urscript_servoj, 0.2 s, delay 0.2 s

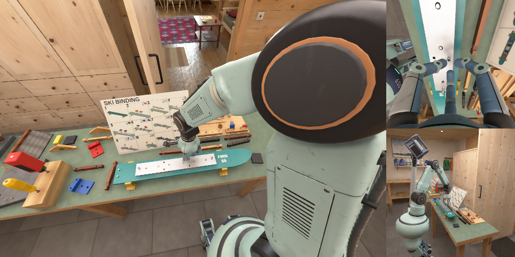R joints -26 15 123 -5 36 59, 344 172 103, 0 0 -100, 87 -49 0, 19, tips 0 -17 147, 15 9 147, -15 9 147. Torso joints 283. Base. Head -9 52. Camera 46 199 678, 61 -9 -78, -15 -99 0
servoj([-0.4501, 0.2648, 2.1397, -0.0905, 0.6247, 1.0282])
rq_move(222)
set_thumb([0.000, -0.017, 0.147])
set_index([0.015, 0.009, 0.147])
set_middle([-0.015, 0.009, 0.147])
set_torso([0.283])
set_base([0.000, 0.000, 0.0000])
set_head([-0.1501, 0.9009])

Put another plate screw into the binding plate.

servoj([-0.2905, 0.3443, 2.0195, -0.0595, 0.6647, 0.6649])
rq_move(221)
set_index([0.015, 0.008, 0.147])
set_base([0.000, 0.000, 0.0005])
